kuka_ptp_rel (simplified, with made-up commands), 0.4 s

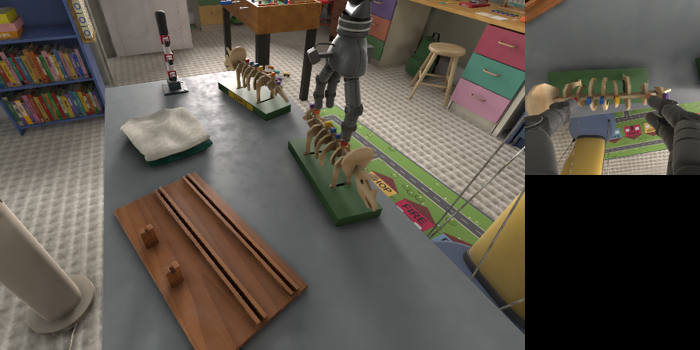R joints 117 40 -125 124 -65 7 -99, 621 -209 162, 0 -1 -100, -3 -100 1, 116, tips 0 -70 177, 15 68 179, -15 68 178. Torso joints 665. Camera 913 324 500, -17 -72 -67, -98 21 2

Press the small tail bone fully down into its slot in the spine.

PTP_REL {A1 0.67, A2 1.07, A3 -0.21, A4 0.21, A5 0.00, A6 0.23, A7 -0.72}
GRIP(119.7)
SET_thumb({thumb_x 0.0, thumb_y -1.7, thumb_z -0.6})
SET_index({index_x 0.0, index_y 2.7, index_z -0.3})
SET_middle({middle_x 0.0, middle_y 1.6, middle_z 0.1})
